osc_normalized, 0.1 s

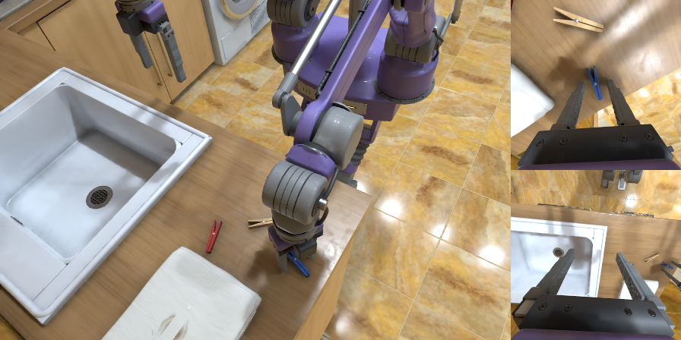R 449 -167 230, 0 0 -100, 0 100 0, 80. L 580 208 18, 0 -1 -100, -86 50 0, 44. Camera 801 348 674, -43 -40 -81, -56 82 -10

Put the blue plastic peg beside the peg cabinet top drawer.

[0.000, 0.000, 0.000, 0.000, 0.000, 0.000, -1.00, -0.002, 0.004, -0.001, 0.000, 0.000, 0.000, 0.90]
